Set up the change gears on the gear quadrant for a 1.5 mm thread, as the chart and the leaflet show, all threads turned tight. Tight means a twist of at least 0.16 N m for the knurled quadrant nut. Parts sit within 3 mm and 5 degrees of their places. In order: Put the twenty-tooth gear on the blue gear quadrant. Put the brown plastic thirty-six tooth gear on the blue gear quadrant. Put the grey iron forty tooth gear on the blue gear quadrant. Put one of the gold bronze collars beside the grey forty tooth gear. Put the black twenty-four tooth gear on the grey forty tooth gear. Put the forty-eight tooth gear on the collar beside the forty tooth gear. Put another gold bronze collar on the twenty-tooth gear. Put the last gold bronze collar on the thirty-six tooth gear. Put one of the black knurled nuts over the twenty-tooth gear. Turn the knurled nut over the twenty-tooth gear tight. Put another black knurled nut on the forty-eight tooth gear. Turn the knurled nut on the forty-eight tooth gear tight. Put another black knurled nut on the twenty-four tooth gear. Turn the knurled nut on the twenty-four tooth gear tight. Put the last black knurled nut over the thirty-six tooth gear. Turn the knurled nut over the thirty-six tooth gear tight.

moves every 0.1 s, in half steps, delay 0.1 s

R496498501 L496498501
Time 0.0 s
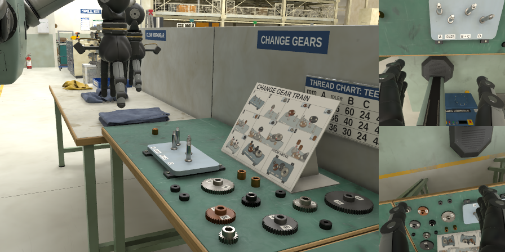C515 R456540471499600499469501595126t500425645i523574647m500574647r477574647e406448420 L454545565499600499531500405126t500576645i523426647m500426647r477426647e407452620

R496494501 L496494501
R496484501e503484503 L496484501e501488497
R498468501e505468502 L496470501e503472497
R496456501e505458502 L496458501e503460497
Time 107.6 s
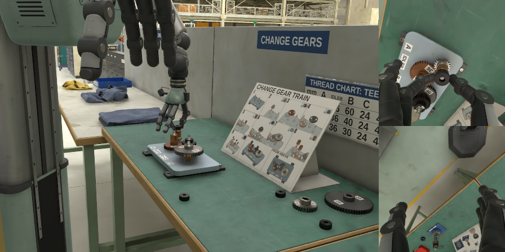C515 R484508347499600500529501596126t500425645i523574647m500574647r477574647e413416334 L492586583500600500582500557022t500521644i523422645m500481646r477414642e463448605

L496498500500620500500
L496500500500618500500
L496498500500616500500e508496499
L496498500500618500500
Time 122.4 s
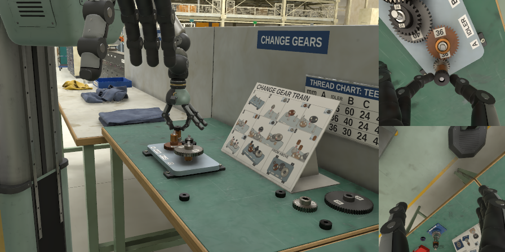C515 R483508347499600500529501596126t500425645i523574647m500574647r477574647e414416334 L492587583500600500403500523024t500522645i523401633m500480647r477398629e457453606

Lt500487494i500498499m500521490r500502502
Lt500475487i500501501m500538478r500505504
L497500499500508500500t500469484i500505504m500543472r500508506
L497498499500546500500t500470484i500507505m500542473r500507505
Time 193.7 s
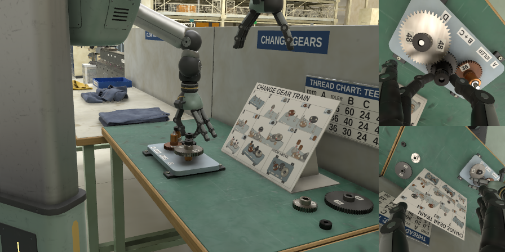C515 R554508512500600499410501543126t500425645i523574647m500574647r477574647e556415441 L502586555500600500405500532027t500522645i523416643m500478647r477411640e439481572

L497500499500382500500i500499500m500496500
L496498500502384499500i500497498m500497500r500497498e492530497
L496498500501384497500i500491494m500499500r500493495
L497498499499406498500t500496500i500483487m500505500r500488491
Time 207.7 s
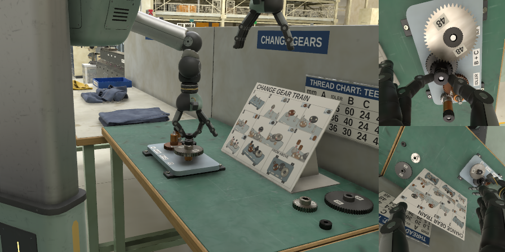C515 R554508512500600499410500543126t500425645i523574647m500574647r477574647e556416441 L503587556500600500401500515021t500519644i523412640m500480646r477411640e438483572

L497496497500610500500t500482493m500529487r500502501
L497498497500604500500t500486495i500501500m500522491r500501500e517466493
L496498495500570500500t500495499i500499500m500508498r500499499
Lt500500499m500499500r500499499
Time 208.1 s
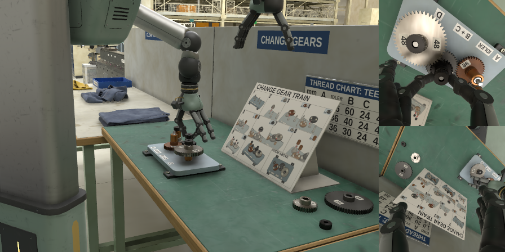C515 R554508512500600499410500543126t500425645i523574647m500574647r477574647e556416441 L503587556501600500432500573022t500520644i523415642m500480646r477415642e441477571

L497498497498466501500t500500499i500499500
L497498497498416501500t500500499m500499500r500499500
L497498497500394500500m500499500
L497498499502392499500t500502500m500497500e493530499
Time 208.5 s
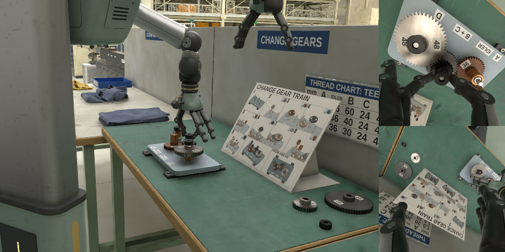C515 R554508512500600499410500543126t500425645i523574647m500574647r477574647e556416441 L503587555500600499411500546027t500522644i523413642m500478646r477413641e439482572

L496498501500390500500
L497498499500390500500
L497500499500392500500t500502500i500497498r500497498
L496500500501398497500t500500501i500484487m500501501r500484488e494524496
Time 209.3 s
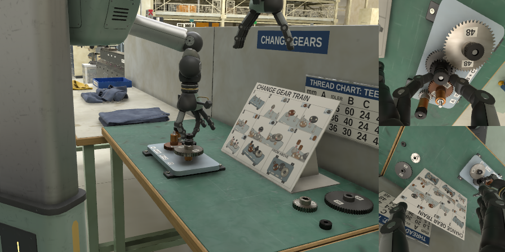C515 R554508512500600499410500543126t500425645i523574647m500574647r477574647e556416441 L503587556500600500429500430027t500522645i523399630m500478647r477398630e436490571

Lt500486495i500504504m500522491r500504503
L496498500500508500500t500481492i500506505m500531486r500506505
L497496497500544500500i500506505r500506505
L497496497500584500500t500481492i500506505r500506505
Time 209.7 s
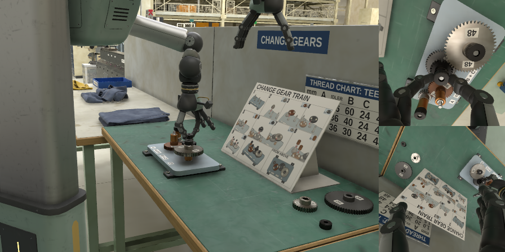C515 R554508512500600499410500543126t500425645i523574647m500574647r477574647e556416441 L503587556500600500424500435022t500520644i523402634m500480646r477402633e436490571

L497496497500604500500t500482493i500507505m500528488r500507505
L497496497500608500500r500507504
L497496497500606500500t500483493i500505504m500527488r500507504e514466498
L497496497500606500500t500484494i500506504m500526489r500507504
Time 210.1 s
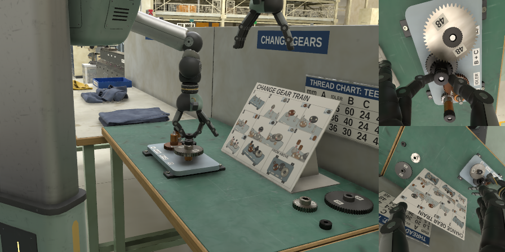C515 R554508512500600499410500543126t500425645i523574647m500574647r477574647e556416441 L503587556500600500400500506022t500520644i523410639m500480646r477411639e438483572

L497496497500606500500m500525489r500507504
L497496497500602500500t500488496i500502501m500519493r500504502
L495496498500568500500t500496499i500498499m500507498r500499499
L495496498500526500500t500500499i500496498m500499500r500495497
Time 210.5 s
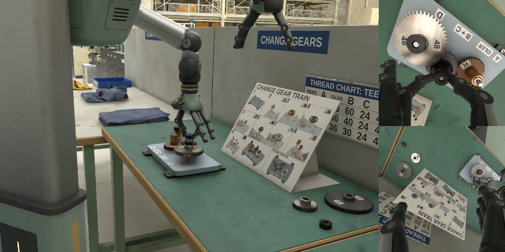C515 R554508512500600499410500543126t500425645i523574647m500574647r477574647e556416441 L503587556501600500434501575023t500521645i523413641m500480646r477417642e440478571

L497498497500466500500t500500499e502506495
L497498497500416500500t500500499m500499500
L497498499500394500500t500501500i500499499
L497498499500392500500t500502500i500498498m500497500
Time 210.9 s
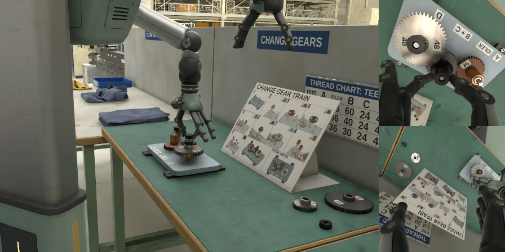C515 R554508512500600499410501543126t500425645i523574647m500574647r477574647e556416441 L503587555500600500407500537027t500523644i523412641m500478646r477412640e439482571

L496498501500390500500t500503500i500497498m500497500e491528499
L496500500500392500500i500498498
L497500499500392500500t500502500r500495497
L496498500501398497500t500499500i500485488m500502500r500485489
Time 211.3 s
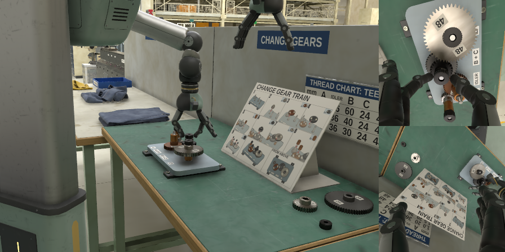C515 R554508512500600499410500543126t500425645i523574647m500574647r477574647e556416441 L503587555500600499406500466032t500525644i523413641m500475646r477412639e437489571

L496498500501432497500t500496500m500505500r500486490
L497498497500468500500
L497498499t500496501m500505500
Lt500498499m500505498r500501500
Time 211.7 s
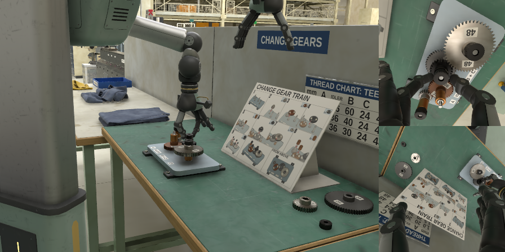C515 R554508512500600499410500543126t500425645i523574647m500574647r477574647e556416441 L503587556500600500429500430026t500522644i523402633m500478647r477397629e436491571

L497498497500500500500t500489496i500498499m500520492r500503502
Lt500480491i500502502m500533484r500506505
L495498498t500480491i500505504m500533483r500506505
L495498498500508500500t500479492i500506505m500533484r500506505
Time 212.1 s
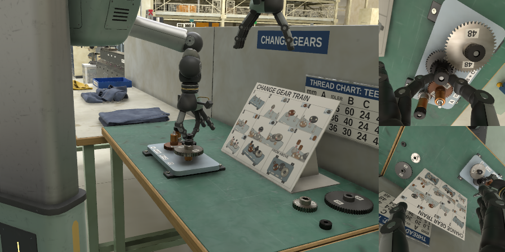C515 R554508512500600499410500543126t500425645i523574647m500574647r477574647e556416441 L503587556500600500429500430022t500520644i523402633m500480646r477401632e436491571

L495498498500546500500t500480492i500507505r500506505
L497498497500586500500t500481492i500506504m500532485r500507505e513472499
L497498499500604500500m500531485r500507504
L497498499500608500500t500483493i500505503m500530486r500507504
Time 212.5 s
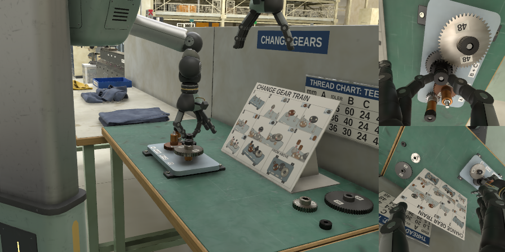C515 R554508512500600499410500543126t500425645i523574647m500574647r477574647e556416441 L503587556500600500406500466021t500519644i523410639m500480646r477409638e437487572

L497498497500608500500i500505503m500529487r500507504
L497498497500610500500i500505503r500507504e517466495
L497498497501606502500t500484493i500504502r500507504
L497496497501600502500t500488496i500502501m500522492r500503502
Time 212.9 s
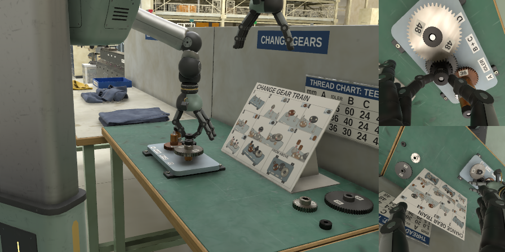C515 R554508512500600499410500543126t500425645i523574647m500574647r477574647e556416441 L503587556500600500411500545022t500520644i523415642m500480646r477417643e440480571

L497496497500570500500t500496499i500499500m500508498r500498499
L495498498500524500500t500499500i500497499m500499500r500496498
L495498498500462500500t500500499
L497498497499412498500i500499499m500499500e494528500
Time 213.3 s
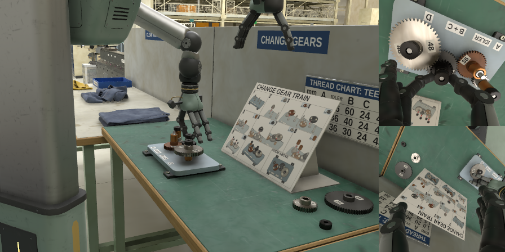C515 R554508512500600499410500543126t500425645i523574647m500574647r477574647e556416441 L503587556500600500432500574025t500521644i523413642m500479646r477417643e440479571

L497498497499390498500t500500499i500501500r500499499
L497498499500384500500t500502500m500497500
L498500501500386500500t500503500i500501500e494530496
L498500501500388500500i500501500
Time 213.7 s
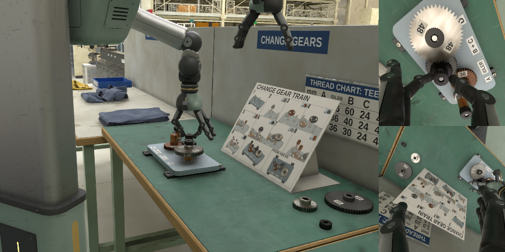C515 R554508512500600499410500543126t500425645i523574647m500574647r477574647e556416441 L503587555500600499400500501028t500523644i523419645m500477647r477416642e438486571

L496498500500388500500i500492495r500495497
L496498500502394499500t500500501i500476483m500502500r500482487
L496498500502428499500t500497501m500505500
L497498499499466498500
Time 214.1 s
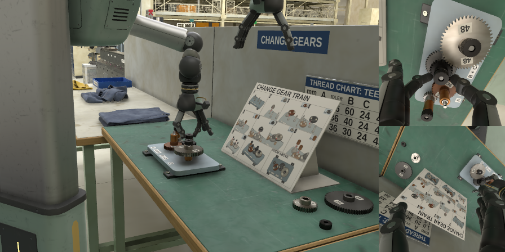C515 R554508512500600499410500543126t500425645i523574647m500574647r477574647e556416441 L503587556500600500429500429030t500525644i523410639m500476646r477406636e436492571

Lt500496500m500505500
L497498497500498500500t500494498i500498498m500511496r500500501
Lt500486494i500502502m500524490r500504503
L497498499500508500500t500480491i500506505m500533483r500506505
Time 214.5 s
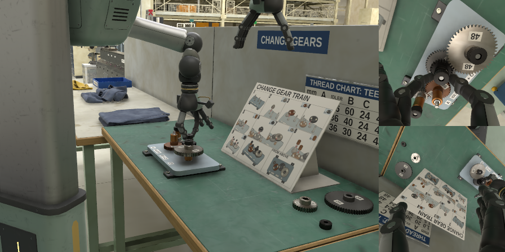C515 R554508512500600499410500543126t500425645i523574647m500574647r477574647e556416441 L503587556500600500435500424024t500521644i523399631m500479646r477398630e435492571

L497498497500548500500t500482492i500507506m500531485r500506505
L497496497500590500500t500481492i500508506m500532485r500506505e513468501
L497496497500610500500t500480492r500507505
L497496497500614500500i500504503m500533484r500507505
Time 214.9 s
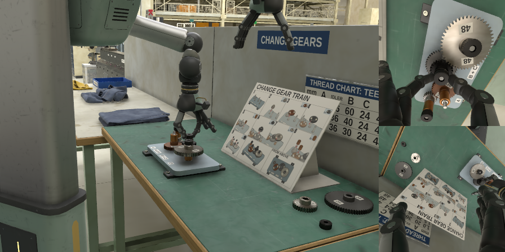C515 R554508512500600499410500543126t500425645i523574647m500574647r477574647e556416441 L503587556500600500404500470022t500520644i523410639m500480646r477407636e437487572

L497496497500612500500r500507504
L497496497500614500500m500532485r500507504
L497496497500612500500t500481492m500531485r500507504e517462495
L497496497500606500500t500485494i500501500m500524490
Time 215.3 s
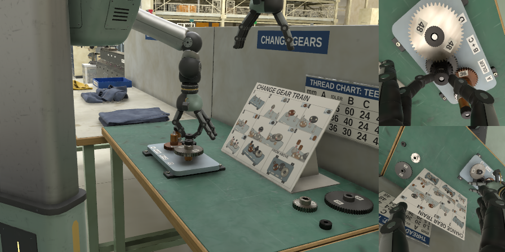C515 R554508512500600499410500543126t500425645i523574647m500574647r477574647e556416441 L503587556500600500415501552022t500520644i523411640m500481646r477415641e439480572

L495496498500572500500t500495499i500501500m500508498r500499500
L495496498500526500500t500501500m500499500r500496498
L497496497500464500500i500501501
L497498497500412500500
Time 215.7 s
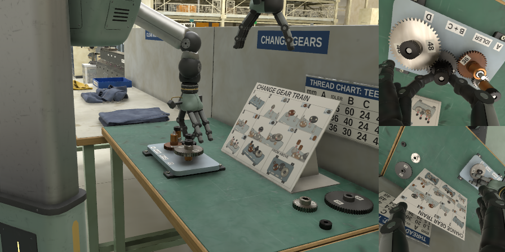C515 R554508512500600499410500543126t500425645i523574647m500574647r477574647e556416441 L503587556500600500433501574025t500522644i523412640m500479646r477414641e440478572

L497498499500388500500t500500499m500500499r500499499e492534497
L496500500500386500500t500502500i500499499m500498500
L497500499500386500500t500503500m500497500
L497500499500388500500i500498499
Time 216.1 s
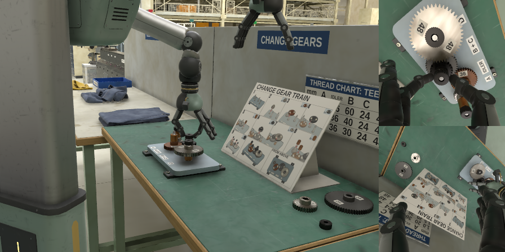C515 R554508512500600499410500543126t500425645i523574647m500574647r477574647e556416441 L503587555500600499400500502028t500523644i523413641m500477646r477413640e437486571

L496498500502388499500i500496498r500497498e491528495
L496498500502394499500t500500501i500486489m500501501r500485489
L496498500499426498500t500497501m500504501
L497498499499466498500m500504500
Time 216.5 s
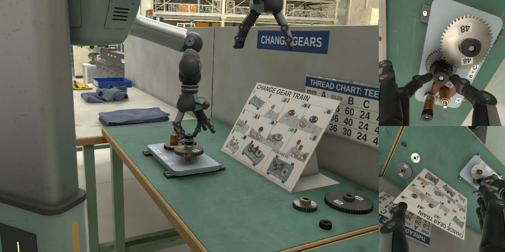C515 R554508512500600499410500543126t500425645i523574647m500574647r477574647e556416441 L503587556500600500429500429031t500525645i523405636m500476647r477405635e435492571

Lt500498500m500502500
Lt500494498i500498498m500512496r500501500
L497498499500500500500t500486494i500502501m500524490r500506505
Lt500481492i500505504m500532485r500506505
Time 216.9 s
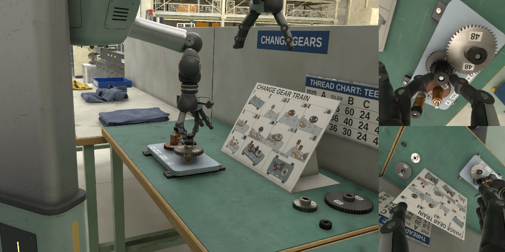C515 R554508512500600499410500543126t500425645i523574647m500574647r477574647e556416441 L503587556500600499435500424024t500521644i523402633m500480646r477400631e435492571

L495498498500508500500i500506505m500529486r500506505
L495496498500546500500t500480492i500504503m500531485r500506505
L495496498500584500500i500503502r500507505e513472501
L497496497500604500500t500481493i500503502r500507504
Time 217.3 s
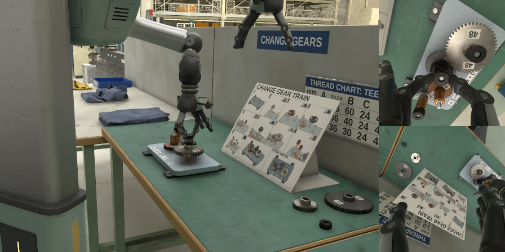C515 R554508512500600499410500543126t500425645i523574647m500574647r477574647e556416441 L503587556500600499419500441022t500520644i523408638m500480646r477406636e436490571

L497496497500608500500t500482493i500503502m500530486r500507504
L497496497500608500500i500503502r500507504
L497496497500606500500t500483493m500529487r500507504e518464497
L497496497500608500500m500528487r500507504
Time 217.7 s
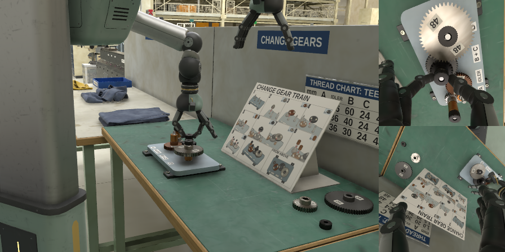C515 R554508512500600499410500543126t500425645i523574647m500574647r477574647e556416441 L503587556500600499401500516022t500520644i523412640m500480646r477415642e438483572

L497496497500602500500t500487496m500521492r500504502
L497496497500568500500t500496499m500508498r500499499
Lt500501500i500499500m500499500r500496498
L496498500502466499500
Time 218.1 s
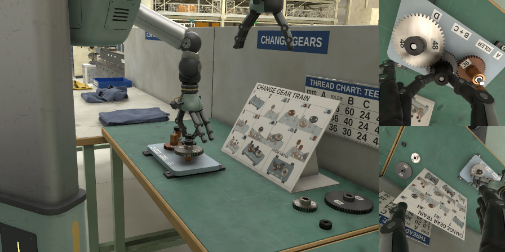C515 R554508512500600499410500543126t500425645i523574647m500574647r477574647e556416441 L503587555500600499428501570023t500521645i523412641m500480646r477419644e440478571

L497500499502416499500t500500499m500499500
L497500499500396500500t500500499m500499500e492532497
L498500501500392500500t500502500m500498500
L498500501500394500500t500503500m500497500
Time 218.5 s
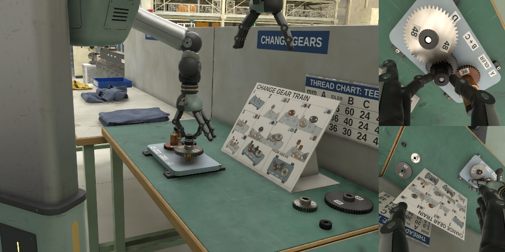C515 R554508512500600499410500543126t500425645i523574647m500574647r477574647e556416441 L503587556500600500400500506028t500523644i523413642m500477646r477415642e438485571

L495498498499400498500t500502501i500484488m500501500r500482487
L496498500499432498500m500506500
L496498500500468500500t500501501m500510500
L497498499t500495499m500508498r500495496
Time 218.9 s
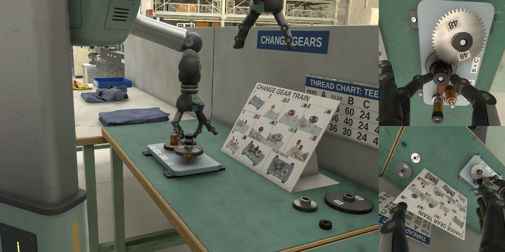C515 R554508512500600499410500543126t500425645i523574647m500574647r477574647e556416441 L503587556500600499410500457029t500525645i523402633m500478647r477401632e436490571

Lt500482493i500499499m500526488r500503502
L495500498500500500500t500471487i500504503m500540476r500506505
Lt500470485i500507505m500543472r500506505e504494499
Lt500469485i500507505m500544472r500506505
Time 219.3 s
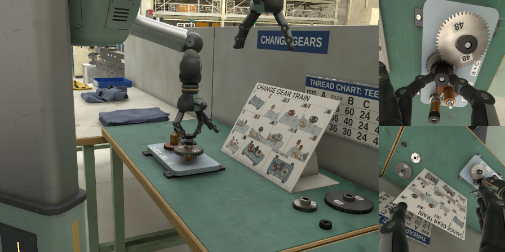C515 R554508512500600499410500543126t500425645i523574647m500574647r477574647e556416441 L503588556500600499411500454022t500521644i523404635m500481646r477402633e436490571

Li500504503m500544471r500506505
L496498500500508500500r500507505
L496498500500550500500t500471485i500499499r500506504
L496496500500594500500
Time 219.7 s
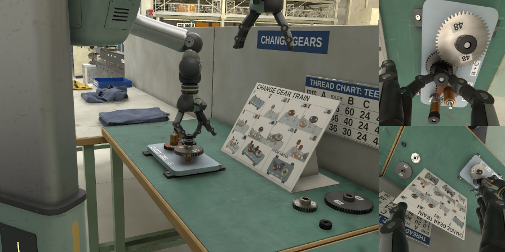C515 R554508512500600499410500543126t500425645i523574647m500574647r477574647e556416441 L503588556500600499408500460021t500520644i523411640m500481646r477409639e437488571

L495496498501614502500t500473487m500542474r500504502
L497498497501612502500i500498499m500543473r500504502e517466493
L495498498500570500500t500471485m500545471r500504502
Lm500544472r500504502
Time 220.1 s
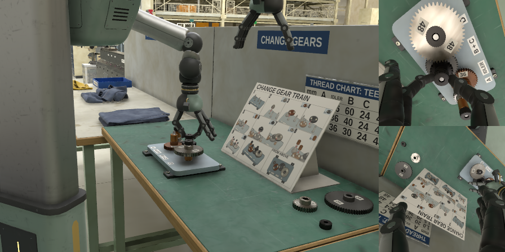C515 R554508512500600499410500543126t500425645i523574647m500574647r477574647e556416441 L503588555500600499407500536021t500520644i523414642m500481646r477415642e439482571

Lr500504502
hold
L500496504500502500500m500544472r500504502
L499496503502514499500
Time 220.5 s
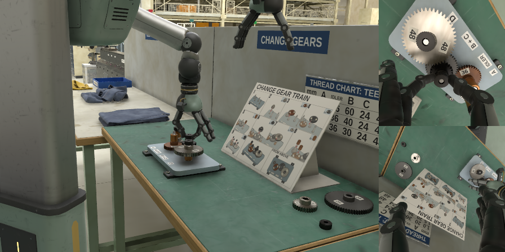C515 R554508512500600499410500543126t500425645i523574647m500574647r477574647e556416441 L502588555500600499409501541020t500520643i523412641m500482646r477419644e439482572

L497496503502526499500
L500496504502520499500
hold
hold
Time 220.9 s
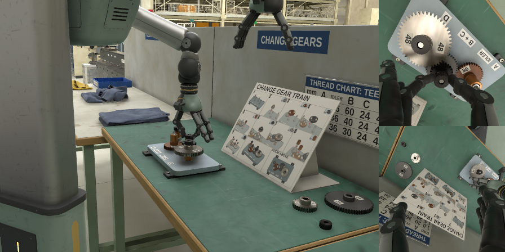C515 R554508512500600499410500543126t500425645i523574647m500574647r477574647e556416441 L502588554500600499415501552020t500520643i523412641m500482646r477421645e439481572

L500496506500496500500t500478490m500535481r500501500
L500494506500492500500t500492497m500513495
Lt500501500m500501500r500499500
L500490504m500499500r500499500
